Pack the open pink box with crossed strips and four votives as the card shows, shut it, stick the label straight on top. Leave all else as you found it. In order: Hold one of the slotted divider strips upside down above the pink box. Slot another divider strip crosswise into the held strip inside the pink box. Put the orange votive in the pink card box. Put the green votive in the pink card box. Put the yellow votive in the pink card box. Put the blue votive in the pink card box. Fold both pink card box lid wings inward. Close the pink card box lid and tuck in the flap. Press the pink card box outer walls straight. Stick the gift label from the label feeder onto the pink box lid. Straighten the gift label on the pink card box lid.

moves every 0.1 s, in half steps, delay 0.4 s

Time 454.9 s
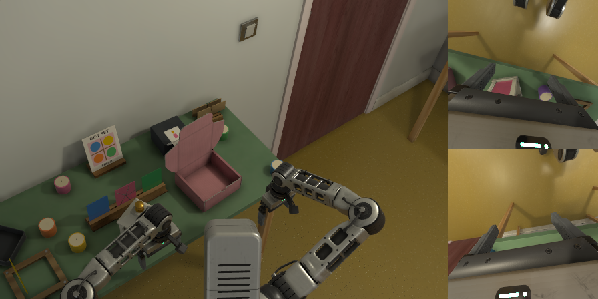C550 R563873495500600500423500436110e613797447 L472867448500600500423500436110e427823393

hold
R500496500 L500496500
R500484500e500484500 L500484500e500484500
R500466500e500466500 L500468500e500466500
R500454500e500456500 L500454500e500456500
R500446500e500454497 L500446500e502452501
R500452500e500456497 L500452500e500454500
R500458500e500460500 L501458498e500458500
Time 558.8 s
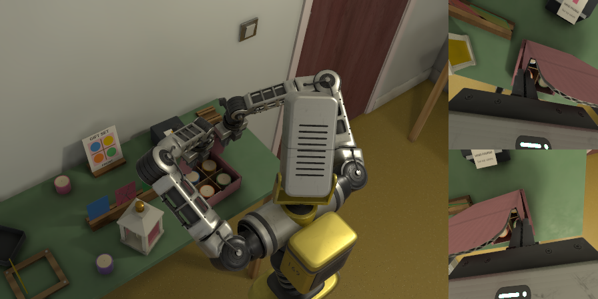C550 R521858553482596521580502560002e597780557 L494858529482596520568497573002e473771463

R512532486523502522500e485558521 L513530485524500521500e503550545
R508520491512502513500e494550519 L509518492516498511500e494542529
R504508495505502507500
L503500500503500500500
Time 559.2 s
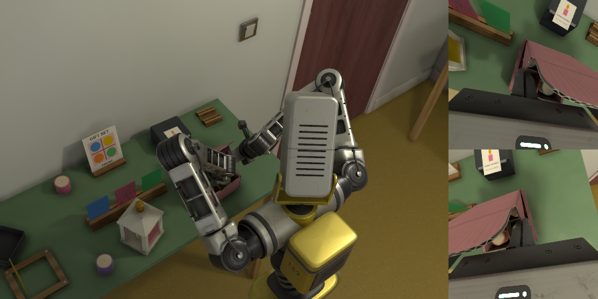C550 R527867547459579546579506561002e596782557 L499867523459579545569494572002e484768471

hold
hold
hold
R500500500500500500490 L501498498500500500516
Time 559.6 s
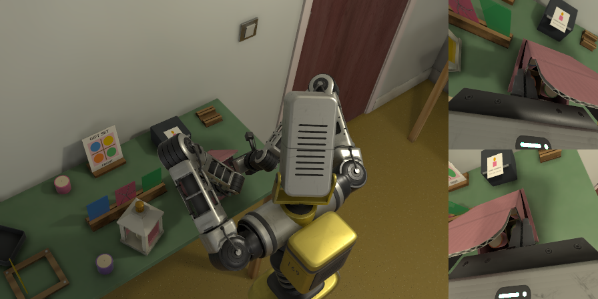C550 R527870546454573551579507561002e595788559 L500870522455573551569493572002e483774475

hold
hold
hold
L504494495499502502500
L509488489497504503500e497494495
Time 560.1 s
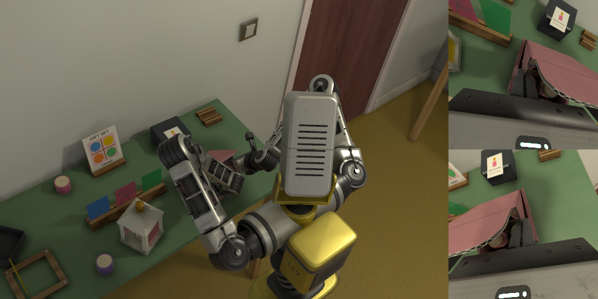C550 R527870546454573551579507561002e595789559 L500870522455573551569493572018e483774475

L511480484493504499500e480498483
L515474479487506494500e472488471
L514476480485506493500
L512484486488504492500
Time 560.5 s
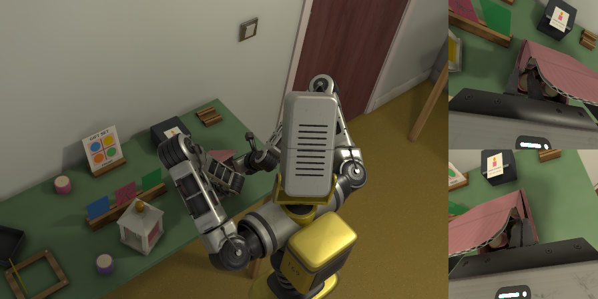C550 R527870546454573551579507561002e595789559 L501869521455573551570494571018e483773474

L500490487491502495503
L484490481
L471490475500510497511
L461488472500530494500
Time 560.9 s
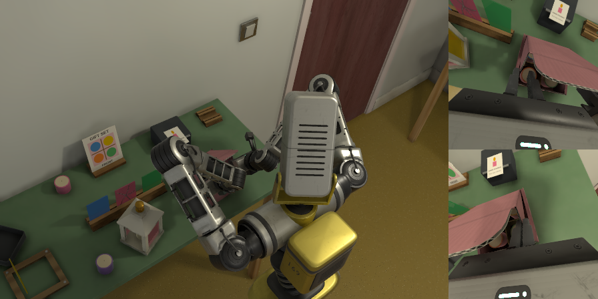C550 R527870546454573551579507561002e595788559 L504864517460580545573497569018e479770469

L462486473501546490511e413516380
L470488480500554487500e403548361
L471492488498554487518e426548371
L466490497496546489500e471510402
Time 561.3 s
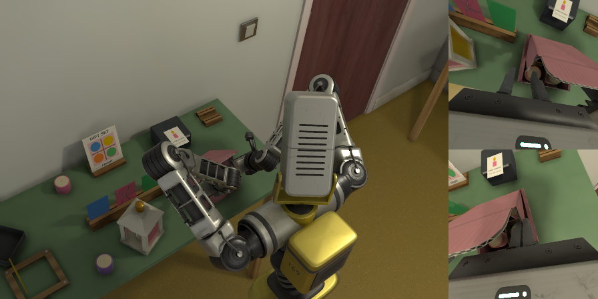C550 R527870546454573551579507561002e595788559 L499862512467582548579496561032e471768458

L462488504498540487500e500482432
L461488514498534487525e504486459
L460486529496526486500e491514479
L461488540495522485500e474548491
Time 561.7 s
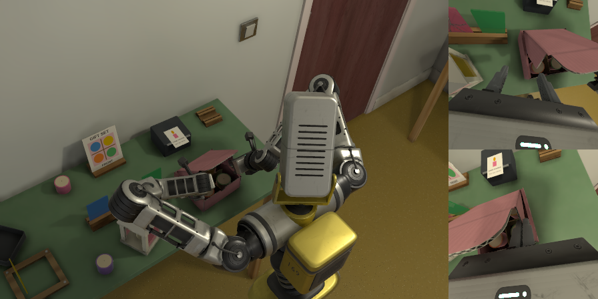C550 R527870546454573551579507561002e595788559 L492859509495584554595488527061e456775431

L465492547494520482506e468570507
L475502566493512478500e473574540
L491512587492506475500
L515524597494500476500
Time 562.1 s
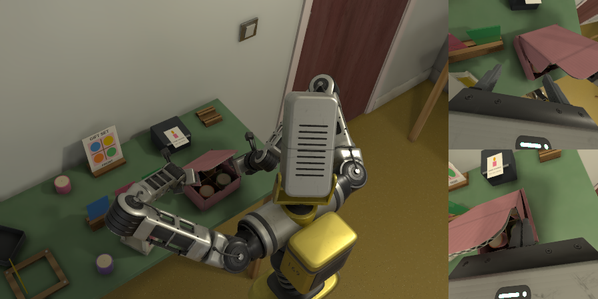C550 R527870546454573551579507561002e595788559 L483856515515585551597478508086e454778425

L530532594494496479500
L542540589494494479500
L548546583496492480500
L551554575494492482500
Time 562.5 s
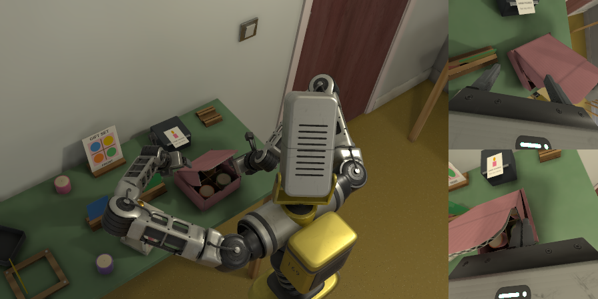C550 R527870546454573551579507561002e595788559 L481859532533583545592461504092e451792439

L551558567496492483500
L541556548498492487500
L526550528498494493500
L514538512500498497500
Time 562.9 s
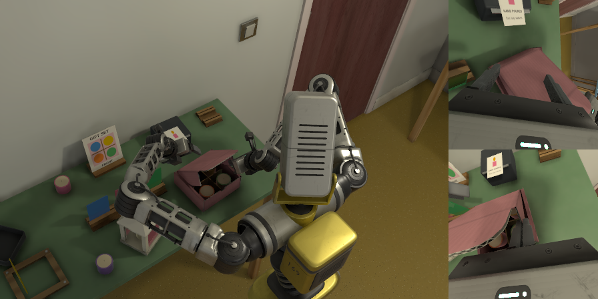C550 R527870546454573551579507561002e595788559 L490869550544579543584447511092e457803459

R500500500500500500517 L507528501
L501516498
hold
hold
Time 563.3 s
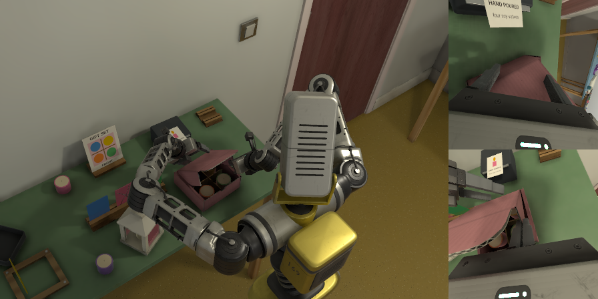C550 R527870546454573551579507561002e595788559 L497879557548577543580442515092e461812466

R501498498
R508490494501498498500
R513482488500496494500
R519476484493494489500
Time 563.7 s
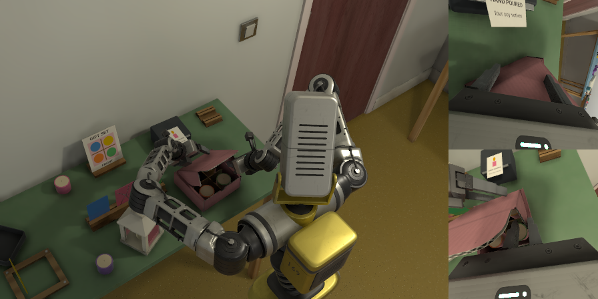C550 R527870546454573551579507561019e595788559 L497881558548576544580441515092e461814466

R520474483490494487500
R515480486492496488500
R511488493492496491496
R519492508e537502503
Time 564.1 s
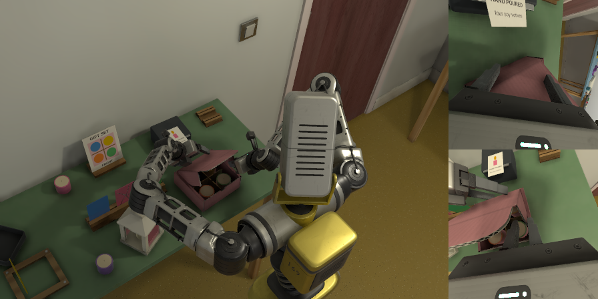C550 R530866544456576548577505563019e598785559 L497881558548576544579441515092e461814466

R528492519495498496494e557514510
R536490513482496487500e574504503 L505504494500504503500
R536482494464494480500e579502497 L507506492500506503500
R522476469451492474500e556514503 L506506490499506504500
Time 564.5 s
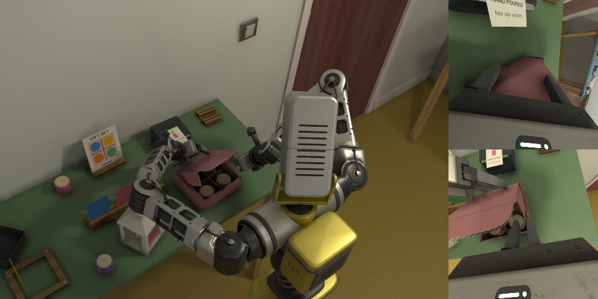C550 R533863543460581543576503565015e604781558 L497881558548576544579441515092e461814466

R506474450442490469493 L508506491499506504500
R495472441436490467500 L507504492
R491468440432494466500 L506504490
R487466444433498464500
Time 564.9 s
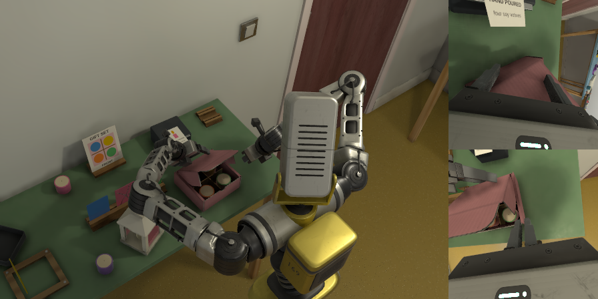C550 R540859541470593521574508567007e618784559 L497880557548576544580442513092e461814466

R481464452433500464500 L507504492
R474464459435504462500
R468466467435508462500
R463470476438512462500
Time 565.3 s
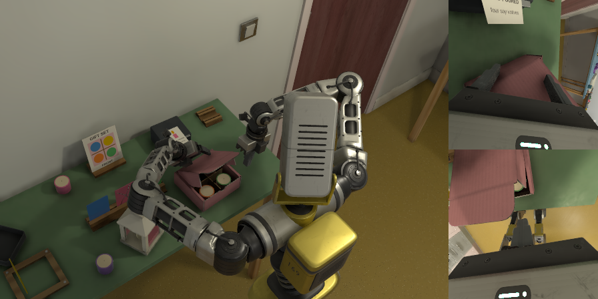C550 R538852529495596473575521563000e610786560 L498880556548576544580442512092e461813465

R459474483443512465500
R467482490458512472500
R477490496473508482500
R490496499487504491500
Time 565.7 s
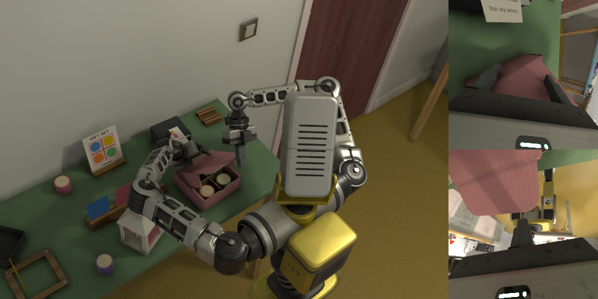C550 R532845522516570431585526547000e594796561 L498880556548576544581442512092e461813465

hold
R500500500
hold
R500502500
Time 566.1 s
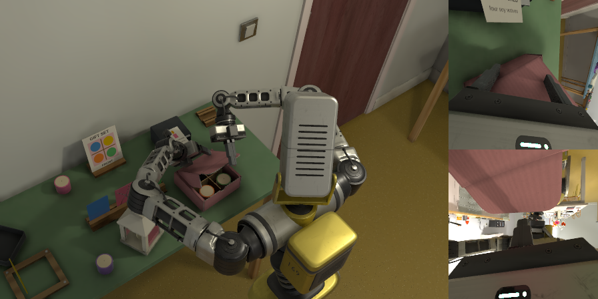C550 R526842521521550416590522536000e586802560 L498880556548576544581442512092e461813465

R499512502
R499522502 L504506495500504503500
R499526502
R499524502
R503526497505500504500
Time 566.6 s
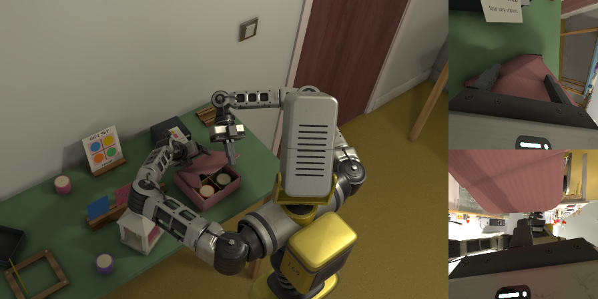C550 R526843521521550416591522536000e585803560 L498880556548576544581442512092e461813465

R508530491509500508500 L504508493
R509538489515502513500e520492507
R507546492520502517500 L502506494499504502500
R503554497523500522500 L502506494499504502500
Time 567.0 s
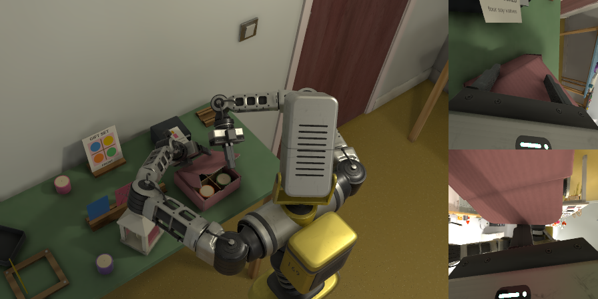C550 R526849521521551416590523536000e585805560 L498880556548576544581442511092e461813465

R496560505525500524500 L502508494499504502500
R490562512531502529500 L502508494499504502500
R485560521537502534500 L502508494500504503500
R484548528543502539500 L504510493499506504500
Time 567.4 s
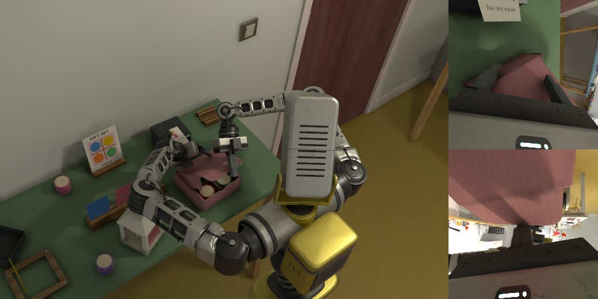C550 R529857518514563424587528540000e591804561 L498880556548576544582443509092e461813465

R483536535549500542500 L505512491499506504500
R483524535549500542500 L505512491500506506500
R483514535544502541500e531460498 L503514490500508506500
R487508528538502535500 L505516488500510506500
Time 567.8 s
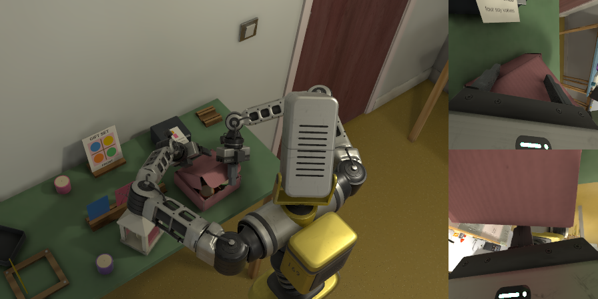C550 R527870520497582442580537547000e597803563 L498880556548576544582443507092e460813465

R490508521535500530500 L506518487499510507500
R493512515529500525500 L507520485499512507500
R498516509520502520500 L507524482499514507500
R500518506515502513500 L508526481501514508500
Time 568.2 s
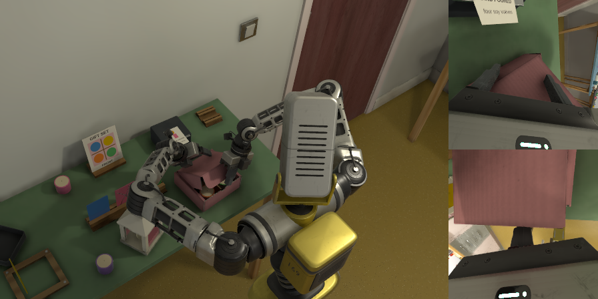C550 R524874526472591470569541560000e602795562 L498880556548575546583444504092e460813465

R500518506512500510500e505516504 L507528480499514510500
R500514503509500508500e512524508 L507530480499514510500
R500506503505502507500e512520505 L508530481499514510500
R499498504505502504500 L508530481
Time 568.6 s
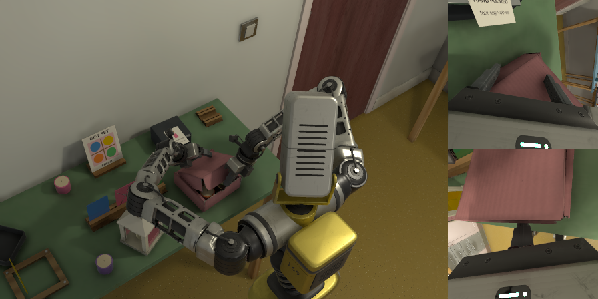C550 R523878527459590485563540567000e603793562 L498880556548574546584446499092e460814464

L507530480495510509500
R498494506
hold
L508528481
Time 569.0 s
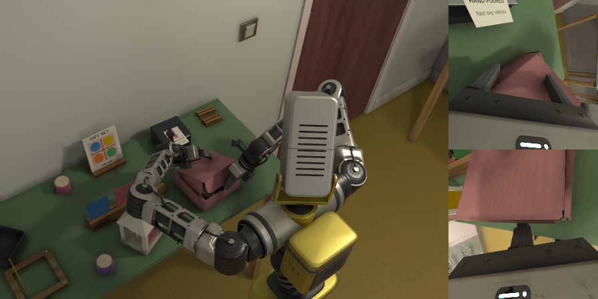C550 R524881526456589488561540568000e604797563 L498881556549574547585447495092e459815463

L507524482492506506500
L507520485489502504500
L505514488487500502500
L505510491490498502500
R500494500497500497500
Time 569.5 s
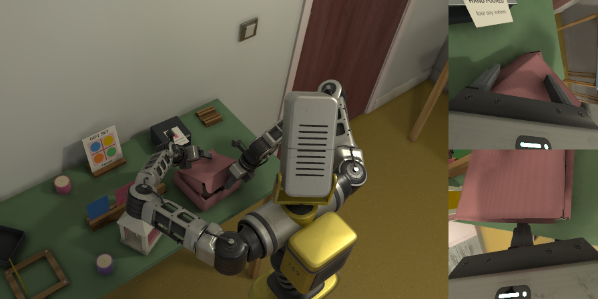C550 R524881526456589489561539569000e604797563 L498881556549574547585447495092e459815463

R502494491491500492500 L504510495496502505500
R506492484485502487500
R508488478479502482500
R511480478474500478500
